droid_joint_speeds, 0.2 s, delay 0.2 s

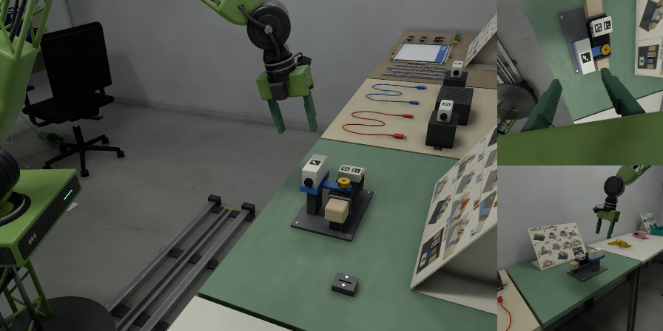R joints -2 27 102 0 37 -66, 856 28 236, 23 1 -97, 90 -38 21, 70. Torso joints 556. Base. Camera 843 -870 648, -10 87 -49, 99 8 -6

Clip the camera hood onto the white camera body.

[0.00, -0.21, 0.52, 0.02, -0.86, -0.02, 0.33, 0.000, 0.000, 0.000, 0.00]
